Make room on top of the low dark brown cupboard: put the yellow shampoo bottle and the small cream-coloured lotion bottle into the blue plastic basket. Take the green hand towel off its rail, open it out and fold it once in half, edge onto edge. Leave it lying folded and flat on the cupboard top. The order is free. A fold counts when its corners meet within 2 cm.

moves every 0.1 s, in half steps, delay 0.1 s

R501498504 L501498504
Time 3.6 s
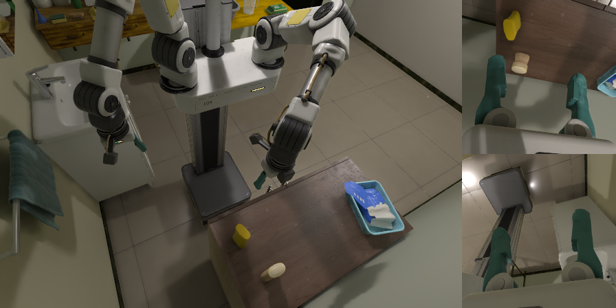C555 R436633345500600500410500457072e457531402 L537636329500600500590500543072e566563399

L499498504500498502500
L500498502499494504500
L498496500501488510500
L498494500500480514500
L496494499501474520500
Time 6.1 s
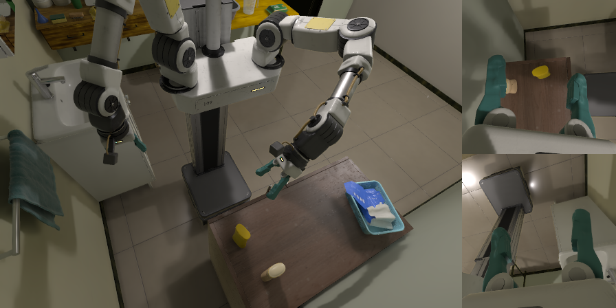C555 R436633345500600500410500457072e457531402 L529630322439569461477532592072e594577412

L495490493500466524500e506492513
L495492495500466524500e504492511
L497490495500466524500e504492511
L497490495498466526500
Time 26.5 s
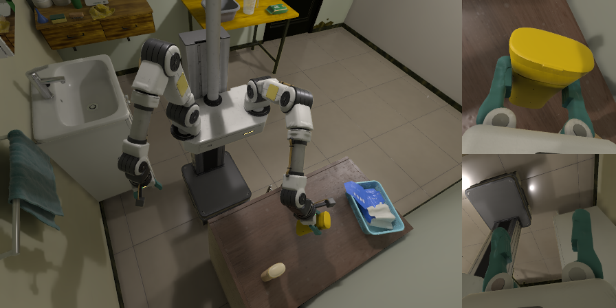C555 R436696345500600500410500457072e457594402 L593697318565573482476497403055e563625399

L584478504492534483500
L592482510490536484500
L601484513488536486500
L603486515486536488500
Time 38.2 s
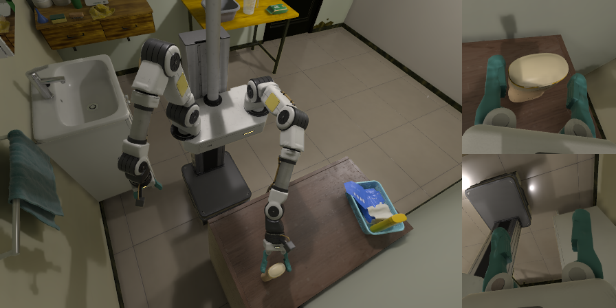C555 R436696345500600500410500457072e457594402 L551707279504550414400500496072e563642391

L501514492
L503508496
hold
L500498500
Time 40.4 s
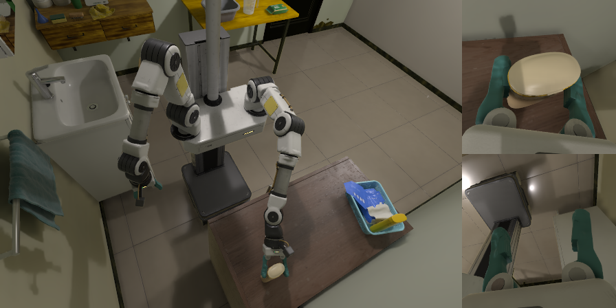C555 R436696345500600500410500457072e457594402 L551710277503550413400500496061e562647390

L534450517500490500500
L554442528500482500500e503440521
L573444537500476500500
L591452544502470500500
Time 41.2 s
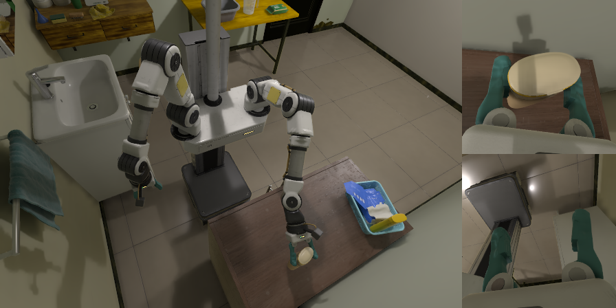C555 R436696345500600500410500457072e457594402 L576694287527550418405500469061e566629398

L615484557500460500500
L615484557500460498500
L613484555500460498500
L613486555500460500500
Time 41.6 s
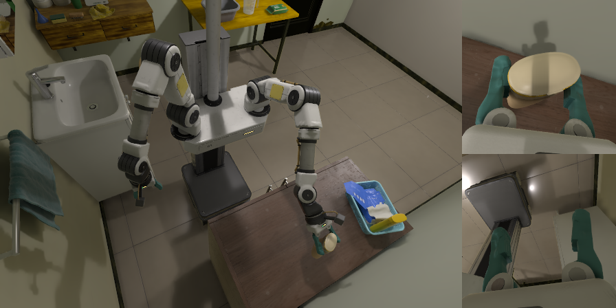C555 R436696345500600500410500457072e457594402 L598692297547550427416500445061e570625402

L615486557500458500500
L613486557500460500500
L613486559500460500500
L611488557500462500500
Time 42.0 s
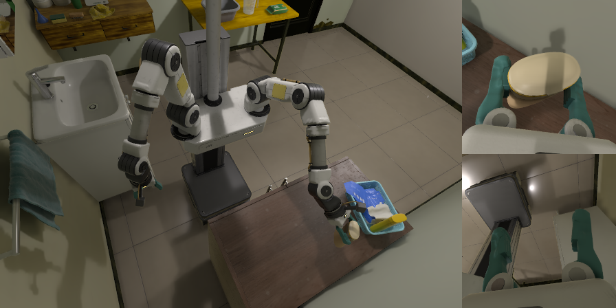C555 R436696345500600500410500457072e457594402 L618689306563550441432500427061e574624405

L611490557500462500500
L609494557500464500500
L605496556500466500500
L597496553500470498500
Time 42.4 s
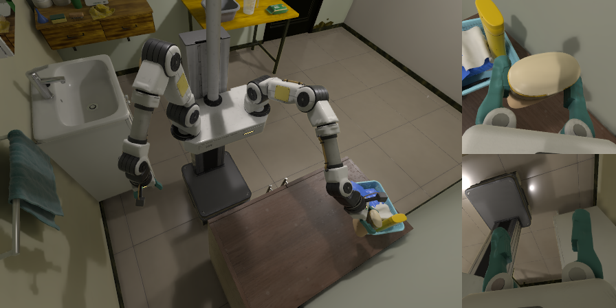C555 R436696345500600500410500457072e457594402 L643688318577551461455500411061e579628406

L586496545500474498500
L562496533500482500500
L539496522500488500500
L516496513
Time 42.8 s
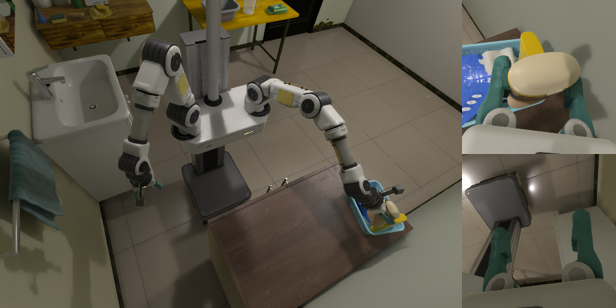C555 R436696345500600500410500457072e457594402 L660688326583550476472501404061e585635406

hold
hold
L498498502498498500500
hold
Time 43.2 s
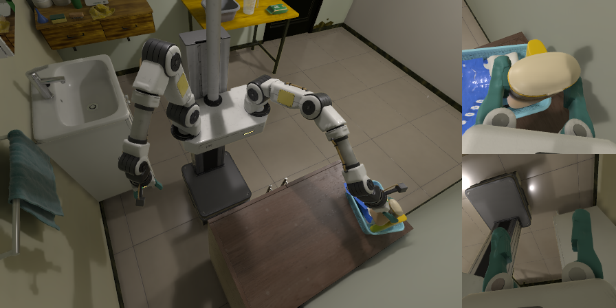C555 R436696345500600500410500457072e457594402 L662687328583550478474501403061e585636406

L500498502500500500500
hold
hold
hold
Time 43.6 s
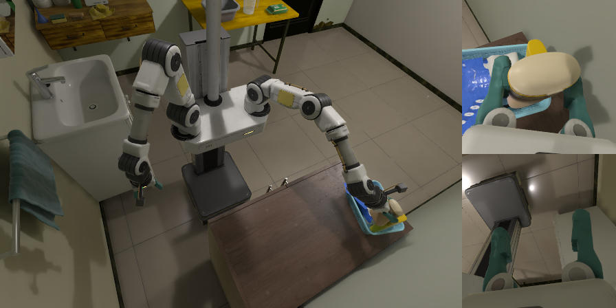C555 R436696345500600500410500457072e457594402 L662687328584550478474500403061e585636406

hold
L498498502
L496496501
hold
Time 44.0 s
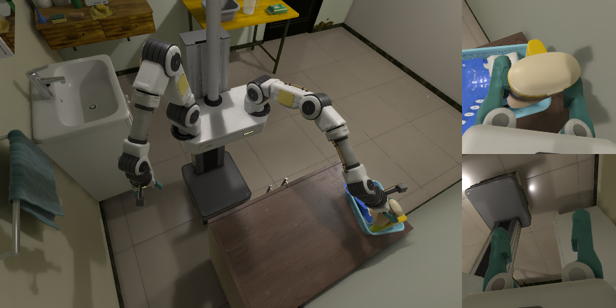C555 R436696345500600500410500457072e457594402 L662687328584550478474500403061e585636406

hold
L498498502
hold
hold
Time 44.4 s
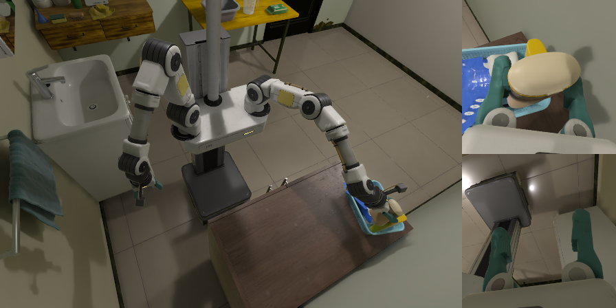C555 R436696345500600500410500457072e457594402 L662687327584550478474500403061e585636406

hold
L500504502
L500512502
L500526500
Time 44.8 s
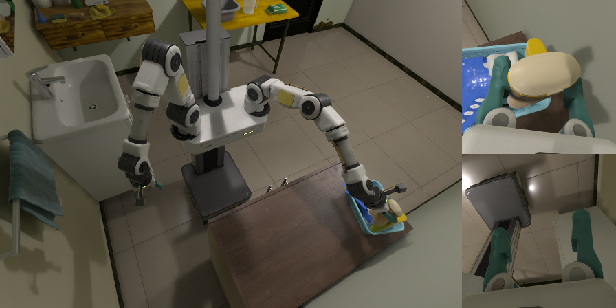C555 R436696345500600500410500457072e457594402 L662688327584550478474500403061e585636405

L500536500
L500544500498500500500
L498546502
L498544502
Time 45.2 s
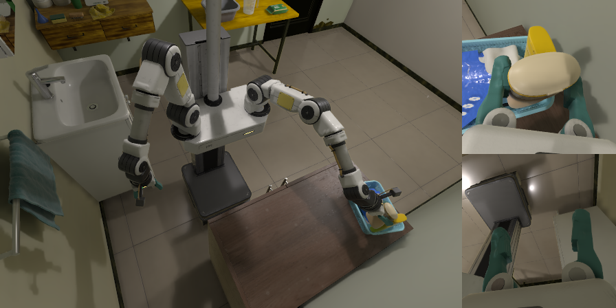C555 R436696345500600500410500457072e457594402 L662696327584550478474500403061e586640404

L498540502
L500536502
L500532502
L499530504
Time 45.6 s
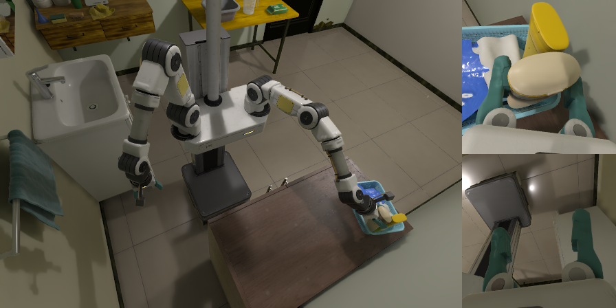C555 R436696345500600500410500457072e457594402 L662703327584550478474500403061e586645402

L498524502
L498518502
L498510502500500500511
hold
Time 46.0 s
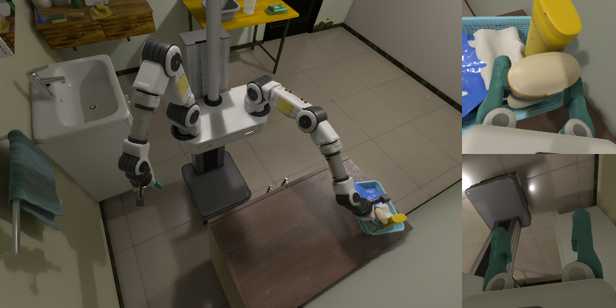C555 R436696345500600500410500457072e457594402 L662709327584550478474500403061e586648401

hold
L498498502
hold
hold
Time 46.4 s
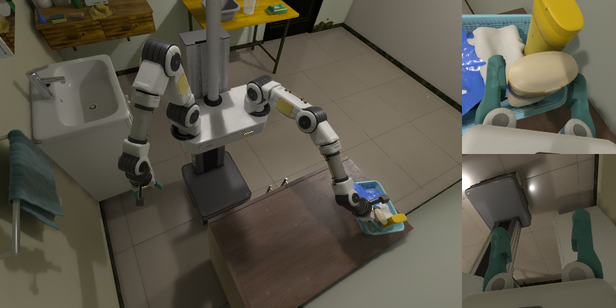C555 R436696345500600500410500457072e457594402 L662709327584550478474500403072e586649401

hold
hold
hold
R490506499496502501500 L495494503
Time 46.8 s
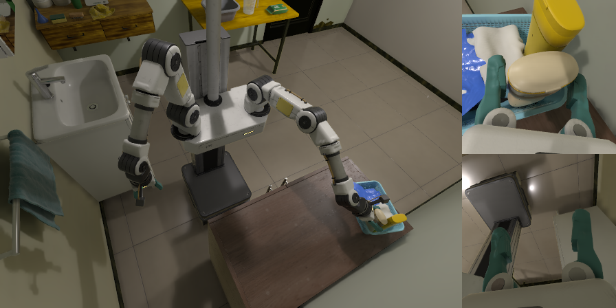C555 R436696345500600500410500457072e457594402 L662709327584550478474500403072e586649401

R478516497492504503493 L489490506
R459532492487508506500 L478482509e488468498
R441546487480512511487 L470472510
R424560483474516514500 L460458512
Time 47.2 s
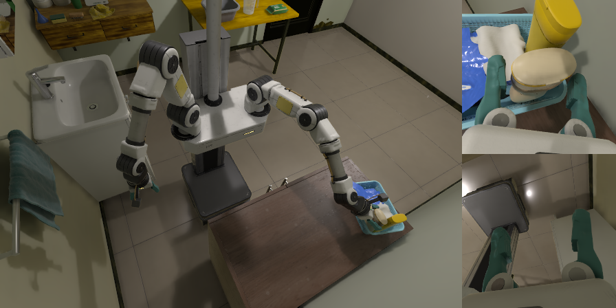C555 R432699344498600496409496459072e455595400 L660708328584550478474500403072e585646401

R412568483469518518493 L454448513
R405568488467520519500 L448438512502500498500
R402564494467520521500 L442436508505504497500
R399560501468520524500 L441444499511510492500
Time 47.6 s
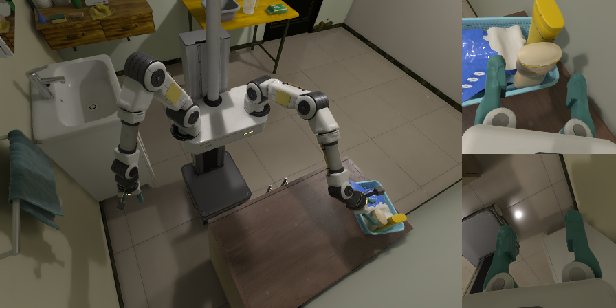C555 R416712340486597479406480472057e447599392 L652699330584549477474500403072e581633404

R396556507470522526500 L445458492516516486495
R397552515472522528500 L450474482521522483500
R400548522474520528500 L455484477523524481493
R402538532476518525500 L455490475525526481500
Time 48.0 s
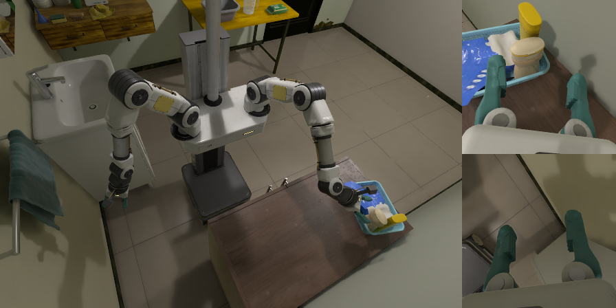C555 R397724341467587464408462491057e436607383 L641690328585545473465512407072e575625405

R405526543477518517500 L457490475525526481495
R409508557476516509500 L455490477525528479500
R415492568476512498500 L453490477525528479497
R420478577477508491500 L453490475525528479500
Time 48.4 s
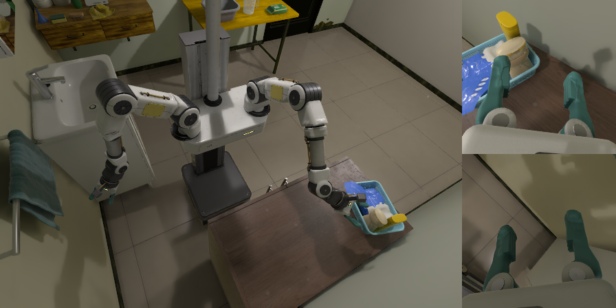C555 R376730350452576455413451510057e424616383 L631688322585538464451535420060e571623404

R423472586478504485500 L453490475525528479500
R425468586478504483500 L453492475523526479500
R425466586478504485500e471502601 L453492477521526479500
R423466586478504485500e481508562 L451490479522526477500
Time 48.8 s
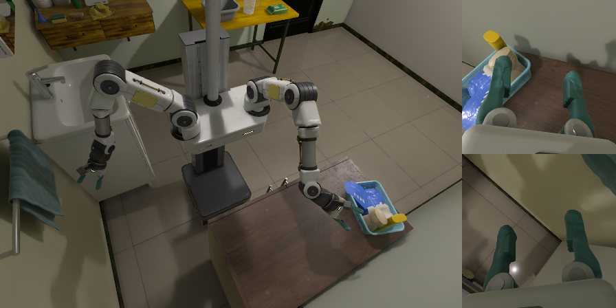C555 R361725366458572446410462520057e414616403 L621687317583532455444555438060e567622402

R425466586478504483500e484514528 L449490478520526477497
R425468586481504481500e481522519 L444492480520526475500
R427468586481504481500e476530515 L440492479518526474500
R427468584478504483500e471540516 L440492479518526472500
